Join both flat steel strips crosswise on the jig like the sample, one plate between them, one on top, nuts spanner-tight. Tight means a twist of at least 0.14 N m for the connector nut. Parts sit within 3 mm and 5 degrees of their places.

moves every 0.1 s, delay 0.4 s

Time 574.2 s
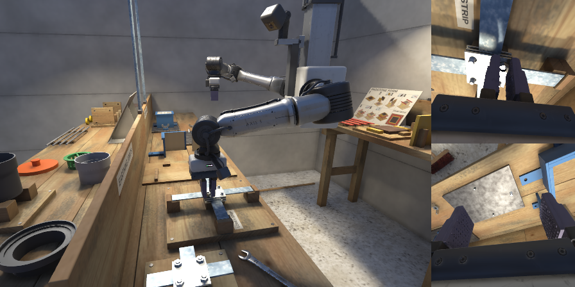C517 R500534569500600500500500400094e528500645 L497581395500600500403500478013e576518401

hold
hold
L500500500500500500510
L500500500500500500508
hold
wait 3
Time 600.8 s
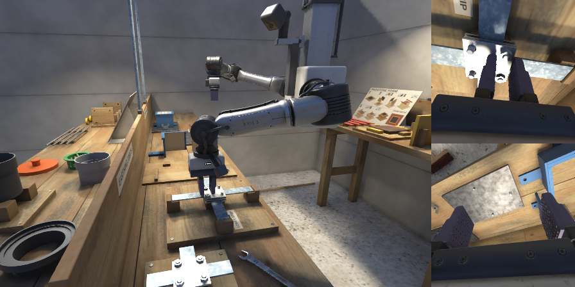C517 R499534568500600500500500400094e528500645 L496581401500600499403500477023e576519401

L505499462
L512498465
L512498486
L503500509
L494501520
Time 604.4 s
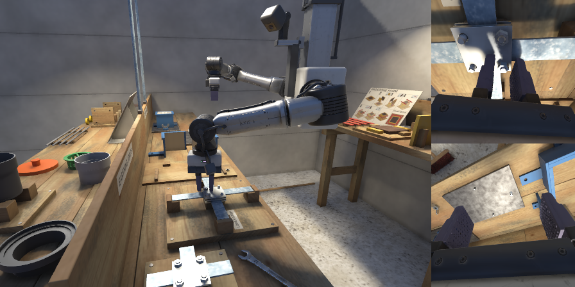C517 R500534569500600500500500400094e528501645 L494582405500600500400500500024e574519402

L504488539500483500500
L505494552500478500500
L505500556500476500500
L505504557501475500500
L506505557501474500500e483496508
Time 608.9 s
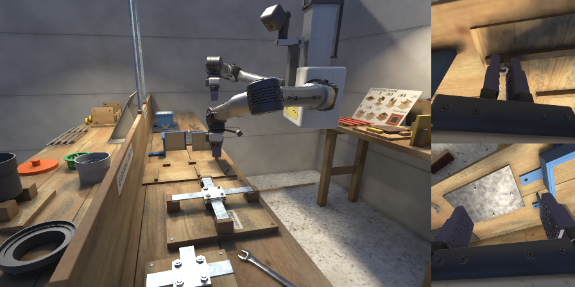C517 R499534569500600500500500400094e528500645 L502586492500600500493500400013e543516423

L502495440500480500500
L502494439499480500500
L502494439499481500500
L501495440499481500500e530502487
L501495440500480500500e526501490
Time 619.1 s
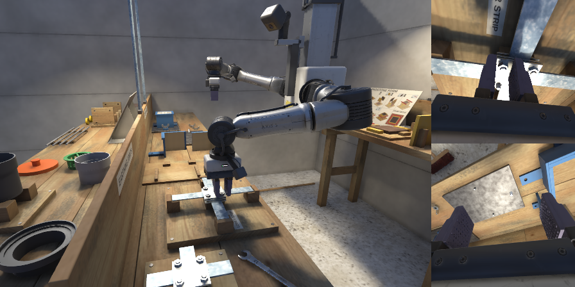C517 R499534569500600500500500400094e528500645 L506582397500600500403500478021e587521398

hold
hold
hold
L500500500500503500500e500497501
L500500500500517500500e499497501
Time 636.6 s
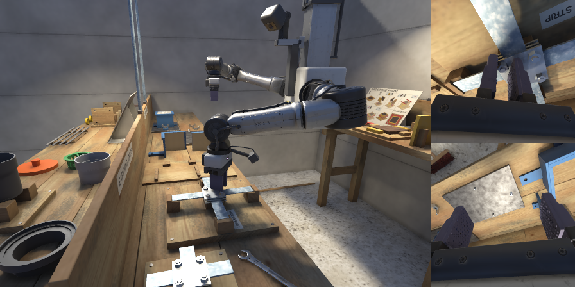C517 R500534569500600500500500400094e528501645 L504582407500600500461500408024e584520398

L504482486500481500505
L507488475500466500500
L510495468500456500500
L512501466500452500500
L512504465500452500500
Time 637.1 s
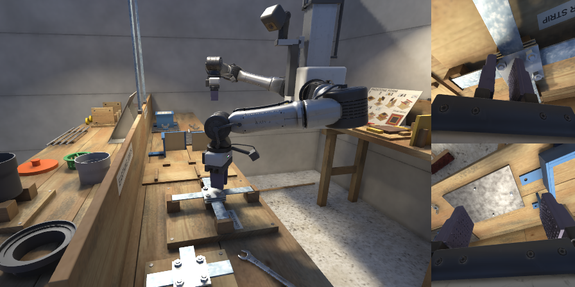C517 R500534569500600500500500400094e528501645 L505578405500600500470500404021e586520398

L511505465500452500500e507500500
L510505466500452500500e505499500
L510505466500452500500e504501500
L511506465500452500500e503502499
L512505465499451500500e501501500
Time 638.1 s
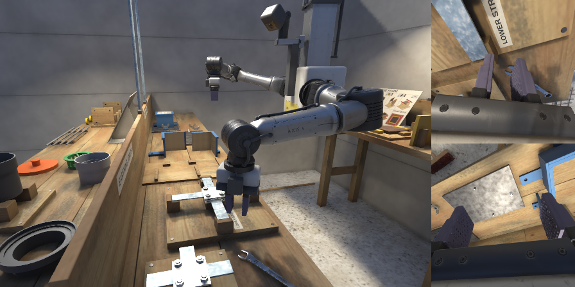C517 R500534569500600500500500400094e528500645 L517580368500600500600500491026e592521396

L505515484499477500500e490503501
L502513493500489500500e494503502
L500506498e497501501
hold
hold
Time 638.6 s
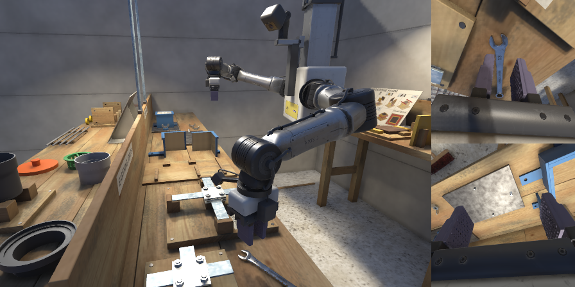C517 R500534569500600500500500400094e528500645 L522585352500600500576500565026e588523397

hold
L507504493
L514509485
L517513481
L516514483
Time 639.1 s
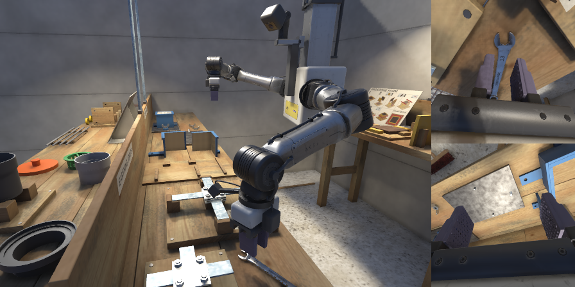C517 R500534569500600500500500400094e528500645 L522588351500600500572500569026e587523398

L510515489
L504514495
L501508499
hold
hold
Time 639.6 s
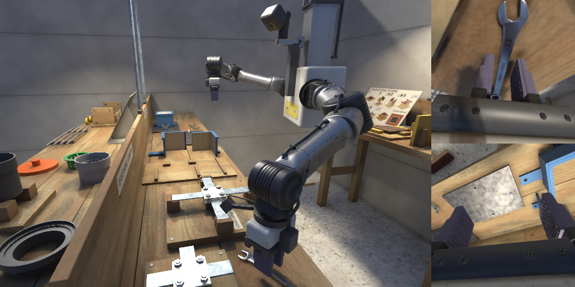C517 R500534569500600500500500400094e528500645 L530594343500600500572500569026e586526398

L500500500500500500474
hold
hold
hold
hold
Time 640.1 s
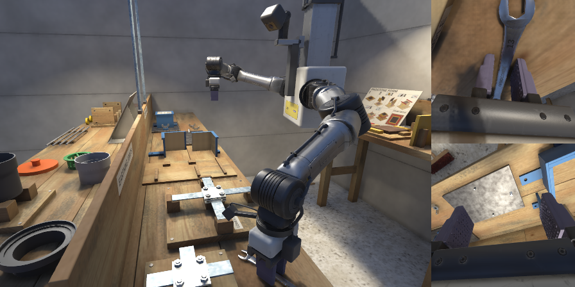C517 R500534569500600500500500400094e528500645 L530596342500600500572500569026e585526398

hold
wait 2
L499488502500501500500
L498475506
L495465519500503500500
L492463533500505500500
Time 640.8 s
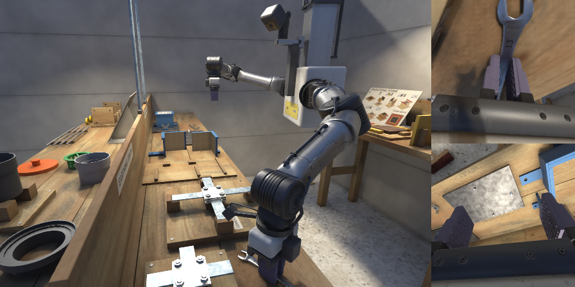C517 R500534569500600500500500400094e528500645 L530596342500600500572500569014e585526398

L489468545500506500500
L487476553500507500500
L486484555500508500500
L487490552501508500500
L491500537501505499500
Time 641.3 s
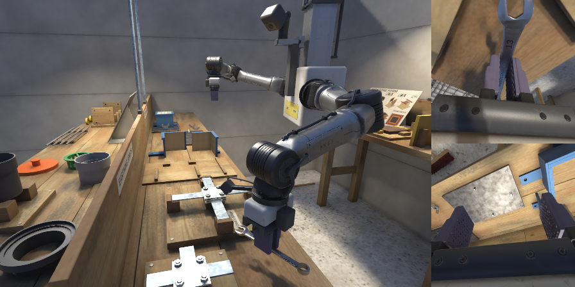C517 R500534569500600500500500400094e528500645 L527581353500600499576501565014e597522396

L495508521501503499500
L498508510
hold
hold
hold
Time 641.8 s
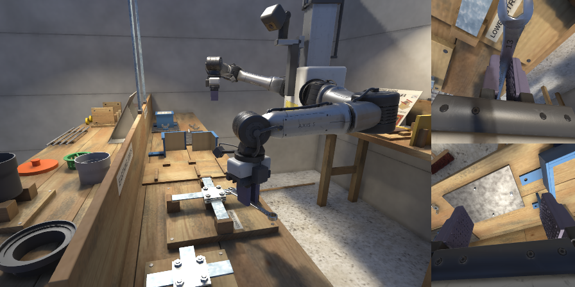C517 R500534569500600500500500400094e528500645 L521576378500600499583500555014e600522395

hold
L500505500
L500509500
L500510500500500501500
L499509500
L499505502
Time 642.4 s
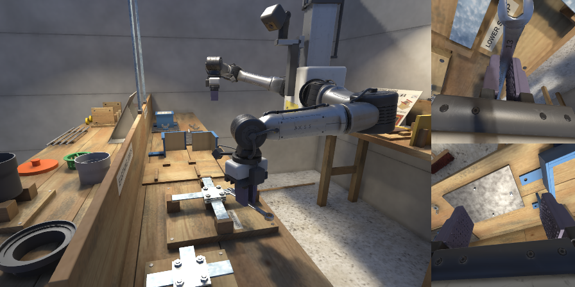C517 R500534569500600500500500400094e528500645 L521578379500600500584500555014e600523395

L498501504
L497500504
L497500502
L497500500500502500500
L495499498500504500500
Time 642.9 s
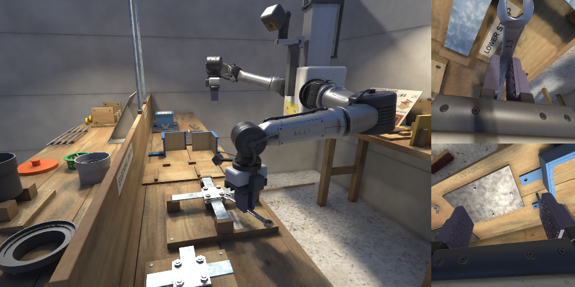C517 R500534569500600500500500400094e528500645 L521582380500600500584501555014e600523395

L492499496500507500500
L491500495500510500500
L490500495500513500500
L489500495500514500500
Re500501500 L488499496499515500500e487495503
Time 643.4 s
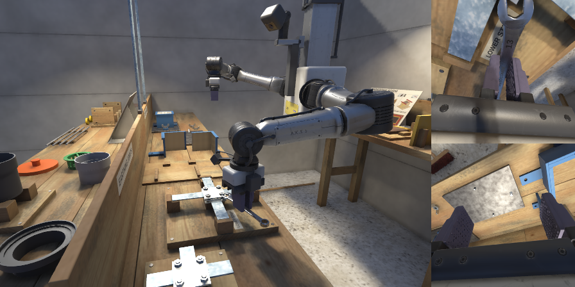C517 R500534569500600500500500400094e528500645 L518582380500600500586500551014e597523396

L488499497499514500500
L491499499500510501500
L493500501500506501500
L495500505500503501500
L496499507500501500500
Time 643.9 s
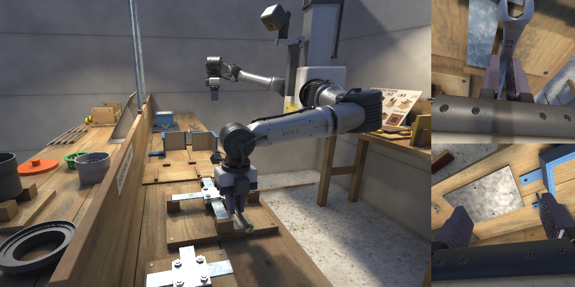C517 R500534569500600500500500400094e528501645 L513582378500600500597500525014e590521397

L498499505
hold
hold
hold
hold
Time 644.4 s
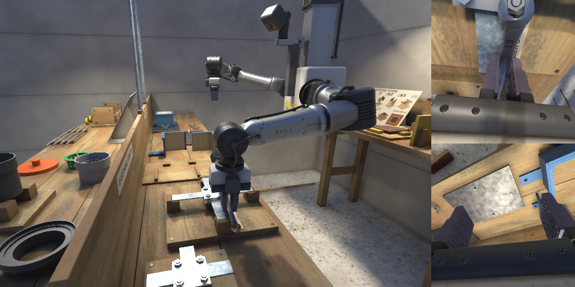C517 R500534569500600500500500400094e528501645 L510582380500600500599500516014e589521397

L495500499500508500500
L490500499500516500500
L488500499500518500500
L488500500500518501500
L488500501500519501500
L488500502500519500500
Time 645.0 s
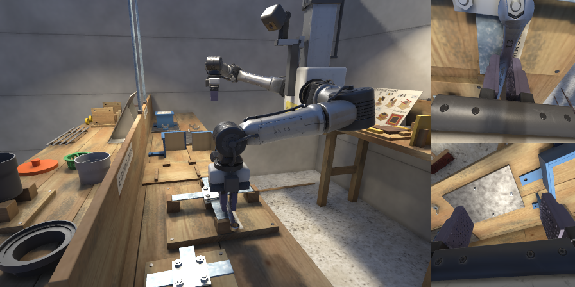C517 R500534569500600500500500400094e528501645 L509582380500600500600500508014e586521398

L488499503499519500500
L488499504499519501500
L488500504500519501500e489496505
L489500505500518500500
L491500504500514500500
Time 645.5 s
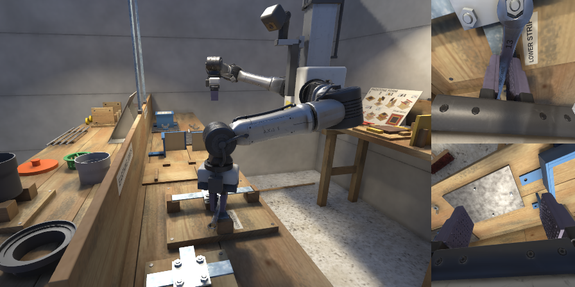C517 R500534569500600500500500400094e528501645 L503582380501600500597500474014e580521400

L493500504500510501500
L495500503500508501500
L495499503500508501500
L495499503500508501500
L495500504500508500500
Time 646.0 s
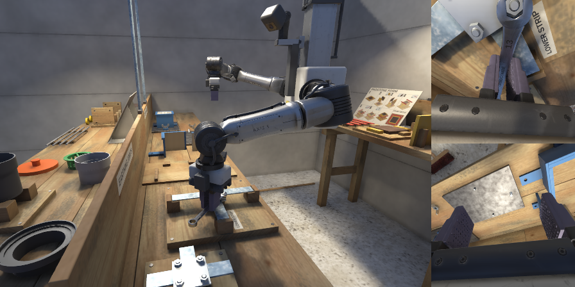C517 R500534569500600500500500400094e528501645 L498582381501600500585499448014e575520401

L495500504500508500500
L495499504500508501500
L495499504500508501500
L495499504500509501500
L495499505500509501500
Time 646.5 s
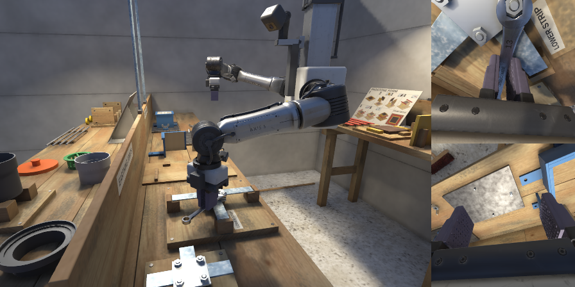C517 R500534569500600500500500400094e528501645 L497582382501600500579499439014e574520402

L495500505500509500500
L495500505500509500500
L495499505500508501500
L495500505501508501500
L495500505501509501500
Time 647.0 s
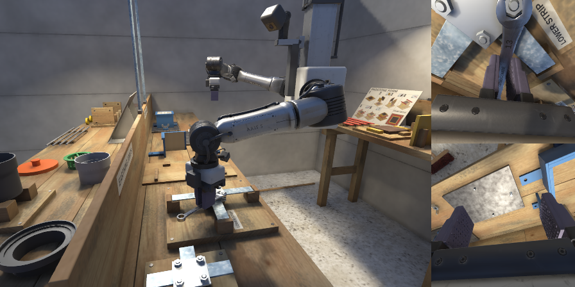C517 R500534569500600500500500400094e528501645 L495582384500600500571500430014e572520403

L495499505500509501500
L495500506500509500500
hold
hold
hold
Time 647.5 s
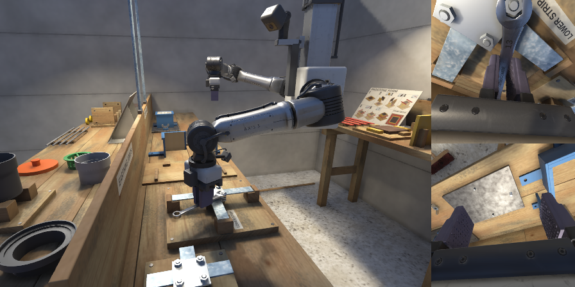C517 R500534569500600500500500400094e528501645 L494582385500600500563500422014e571520403

L498499500500499501500
L499499496500495501500
L496498491500495501500
L492496488
L491490489500495500500
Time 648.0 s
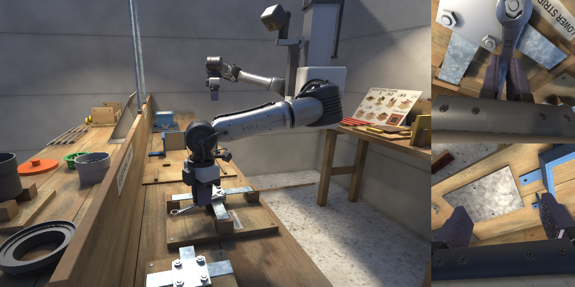C517 R500534569500600500500500400094e528501645 L493582386501600500561499420014e571520403

L492486488500489500500
L490493483500480500500
L488502479500475500500e474501516
L491509487500483500500e478504512
L496511496
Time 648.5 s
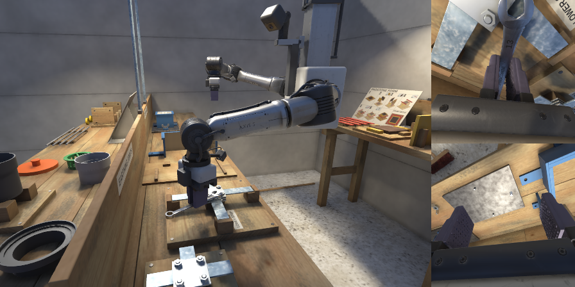C517 R500534569500600500500500400094e528501645 L489578380500600500569500428014e566520405

L502509501
L504503504
L502500503
L501499502
L499500504500502500500
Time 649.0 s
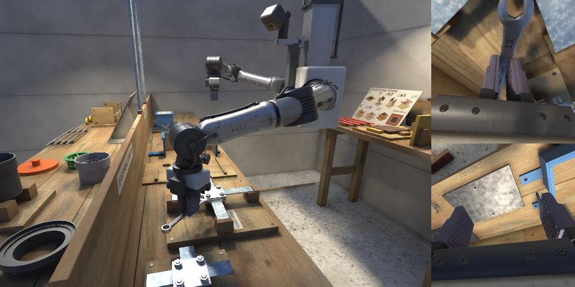C517 R500534569500600500500500400094e528501645 L486582375500600500585500447014e559522410

L497500504500504500500
L494500505500507500500
L491499506500510500500
L491500507500513500500
L491500508500515500500
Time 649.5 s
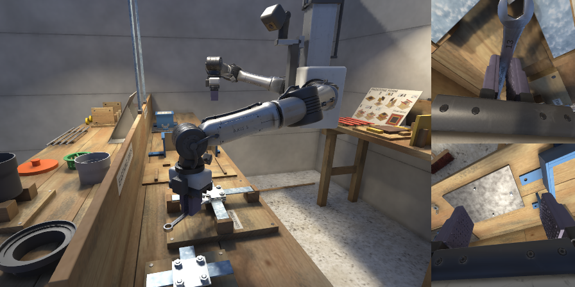C517 R500534569500600500500500400094e528501645 L486582376500600500583500444014e560521409

L491500509500515500500
L492499509500515501500
L495499508500511501500
L498500506501506500500
L502500506501503500500
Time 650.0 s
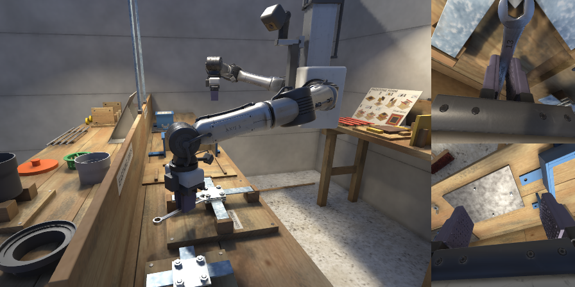C517 R500534569500600500500500400094e528501645 L482582380501600500566499425014e556522412

L505500506
L504499504
hold
hold
L500500500
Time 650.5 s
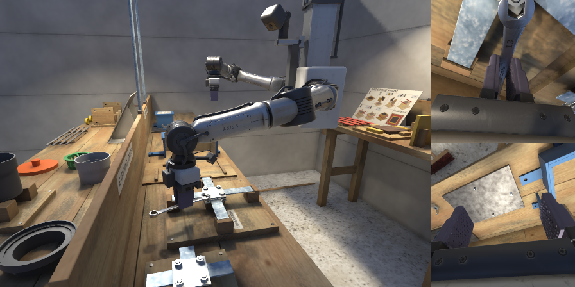C517 R500534569500600500500500400094e528501645 L482582384500600500556500417014e558522410

L500500501500501500500
L498500503500507500500
L495500506500513500500
L495500508500516500500
Re500501500 L495500510500517500500e498496502
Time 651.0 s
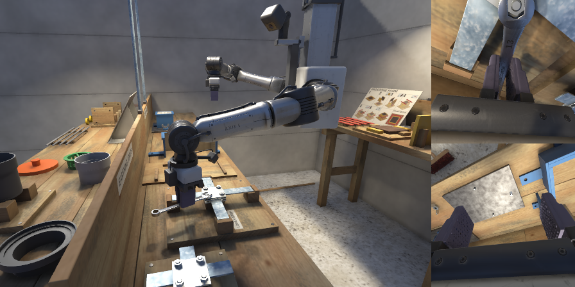C517 R500534569500600500500500400094e528501645 L482582384500600500556500417014e559521410

L496499510500517501500
L496499510500517501500
L497500510500517500500
L498500511500517500500
L498500511501517500500
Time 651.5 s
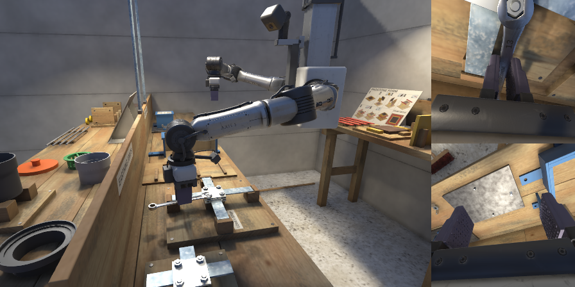C517 R500534569500600500500500400094e528501645 L480582389500600500530500405014e557521411

L499500510501516500500
L499500507500511500500
L500500504500505500500
hold
hold
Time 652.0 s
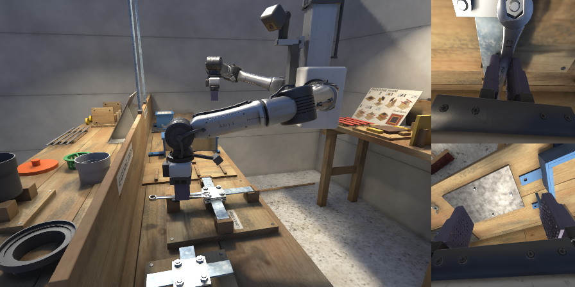C517 R500534569500600500500500400094e528501644 L479582394500600500501500400014e557521411

L499500499501497500500
L497500496501493500500
L493499494500494500500
L490497496
L490492498500498500500
